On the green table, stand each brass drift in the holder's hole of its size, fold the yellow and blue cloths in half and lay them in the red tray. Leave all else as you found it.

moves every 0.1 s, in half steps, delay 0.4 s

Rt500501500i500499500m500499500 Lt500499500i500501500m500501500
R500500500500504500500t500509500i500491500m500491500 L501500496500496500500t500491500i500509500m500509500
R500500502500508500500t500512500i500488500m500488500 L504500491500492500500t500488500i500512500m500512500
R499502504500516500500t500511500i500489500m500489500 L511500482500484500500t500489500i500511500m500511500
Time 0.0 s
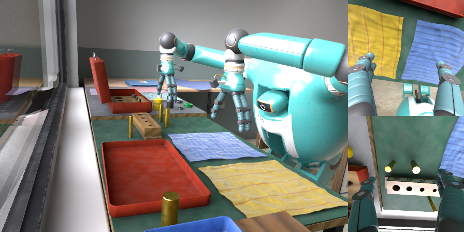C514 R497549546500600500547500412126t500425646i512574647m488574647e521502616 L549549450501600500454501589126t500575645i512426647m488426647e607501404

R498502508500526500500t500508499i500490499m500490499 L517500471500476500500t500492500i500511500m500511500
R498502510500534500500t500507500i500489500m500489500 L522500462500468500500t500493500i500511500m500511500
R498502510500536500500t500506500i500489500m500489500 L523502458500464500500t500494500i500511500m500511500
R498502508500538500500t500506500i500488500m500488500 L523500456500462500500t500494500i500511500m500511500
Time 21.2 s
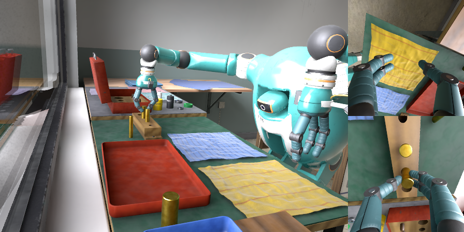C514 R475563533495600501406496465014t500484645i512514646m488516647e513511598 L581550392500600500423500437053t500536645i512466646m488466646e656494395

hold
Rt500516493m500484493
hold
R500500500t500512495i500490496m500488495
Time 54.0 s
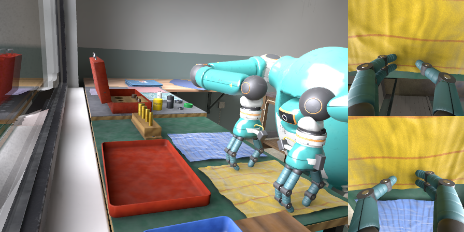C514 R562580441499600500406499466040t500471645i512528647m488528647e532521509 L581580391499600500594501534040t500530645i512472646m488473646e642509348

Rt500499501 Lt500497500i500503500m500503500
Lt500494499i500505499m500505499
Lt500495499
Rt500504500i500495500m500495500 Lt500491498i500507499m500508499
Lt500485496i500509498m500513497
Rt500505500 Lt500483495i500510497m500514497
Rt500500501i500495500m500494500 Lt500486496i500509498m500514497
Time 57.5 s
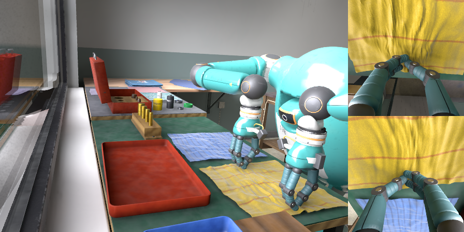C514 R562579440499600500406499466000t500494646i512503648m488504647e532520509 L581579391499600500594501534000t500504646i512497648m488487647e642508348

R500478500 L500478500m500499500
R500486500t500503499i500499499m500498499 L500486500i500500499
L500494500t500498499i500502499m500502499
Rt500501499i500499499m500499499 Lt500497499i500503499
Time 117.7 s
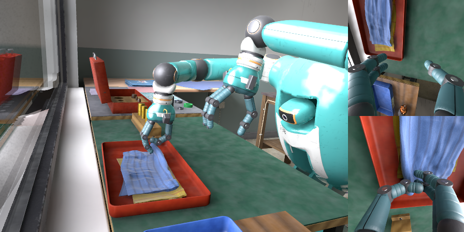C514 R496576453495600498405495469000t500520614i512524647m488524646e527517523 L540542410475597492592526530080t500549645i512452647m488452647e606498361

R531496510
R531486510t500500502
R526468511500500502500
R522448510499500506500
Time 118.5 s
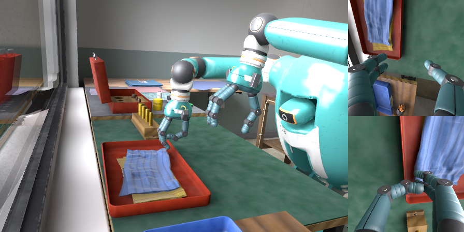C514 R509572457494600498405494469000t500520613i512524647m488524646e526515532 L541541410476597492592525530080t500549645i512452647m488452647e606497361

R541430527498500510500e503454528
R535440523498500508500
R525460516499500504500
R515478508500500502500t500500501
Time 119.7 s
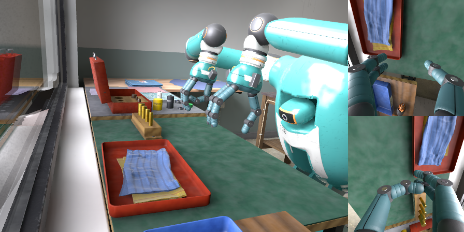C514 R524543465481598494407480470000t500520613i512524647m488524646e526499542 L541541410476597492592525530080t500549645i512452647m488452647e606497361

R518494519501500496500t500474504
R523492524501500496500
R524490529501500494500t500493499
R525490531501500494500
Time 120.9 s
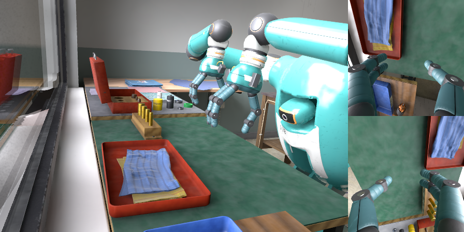C514 R534540477488599496406488469060t500461645i512538647m488538646e528498552 L541541410476597493592525530080t500549645i512452647m488452647e606497361

hold
hold
hold
hold
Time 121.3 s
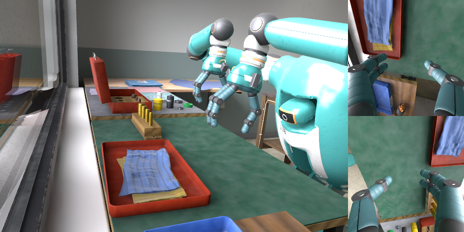C514 R537539481491600497405490469060t500461645i512538647m488538646e528497554 L541541410476597492592525530080t500549645i512452647m488452647e606497361

hold
hold
hold
hold
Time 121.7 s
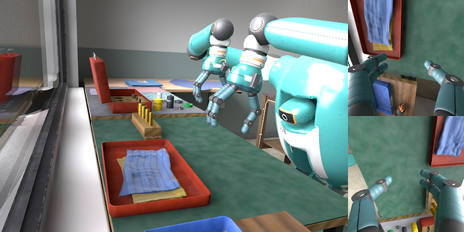C514 R537539481491600497405490469060t500461645i512538647m488538646e528497554 L541541410476597492592525530080t500549645i512452647m488452647e606497361

hold
hold
hold
hold
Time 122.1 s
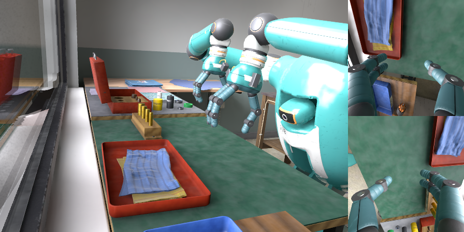C514 R537539481491600497405490469060t500461645i512538647m488538646e528497554 L541541410476597492592525530080t500549645i512452647m488452647e606497361

done
